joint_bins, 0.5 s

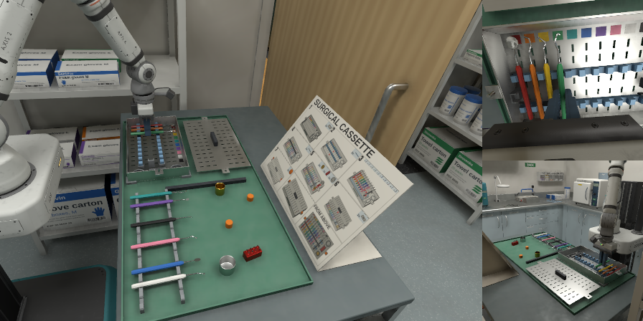R joints -33 30 121 0 29 33, 434 243 45, 0 0 -100, 0 -100 0, 8. Torso joints 533. Base. Camera 436 -720 640, 29 75 -60, 95 -29 10

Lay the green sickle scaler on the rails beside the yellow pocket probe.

128 132 128 128 124 128 1 128 128 128 128
